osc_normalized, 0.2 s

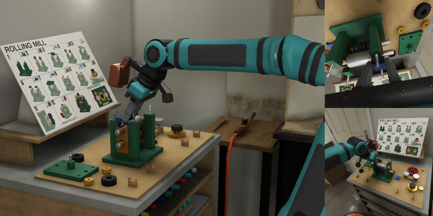R 519 -129 162, 50 -6 -86, 11 99 0, 31. Camera -54 1172 576, 33 -91 -27, -94 -34 0

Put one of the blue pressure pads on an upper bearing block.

[-0.001, -0.002, -0.030, 0.000, 0.000, 0.000, 1.00]
